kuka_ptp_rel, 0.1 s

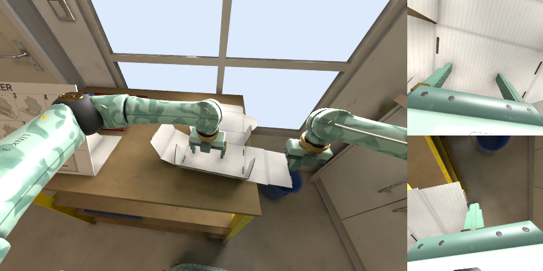R joints 98 56 -97 108 112 -97 88, 495 -285 808, -1 -3 -100, -11 -99 3, 0. L joints 98 17 -96 95 106 -96 103, 520 30 816, 13 -1 -99, -11 -99 0, 101. Torso joints 217. Base. Camera 198 9 1251, 68 8 -72, 11 -99 0

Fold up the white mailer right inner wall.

R: PTP_REL {A1 -0.06, A2 -0.02, A3 0.00, A4 -0.05, A5 -0.06, A6 0.06, A7 -0.05}
L: GRIP(103.1)
